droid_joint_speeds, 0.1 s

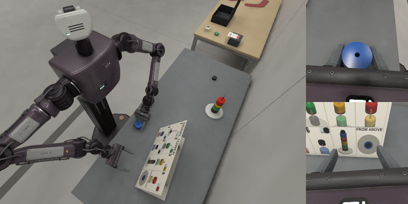R joints 93 91 -141 136 12 -30 -110, 436 -239 990, 78 24 -58, 29 -96 0, 85. L joints 33 53 -90 106 -14 3 -150, 306 10 822, 9 -81 -58, -99 -11 0, 55. Torso joints 814. Base. Camera 635 -356 1937, -27 46 -85, 84 54 3

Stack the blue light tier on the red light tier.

[0.00, 0.00, 0.00, 0.00, 0.00, 0.00, 0.00, 0.23, 0.08, 0.16, 0.06, 0.29, -0.10, -0.11, 0.11, 0.55, 0.000, 0.000, 0.000, 0.00]
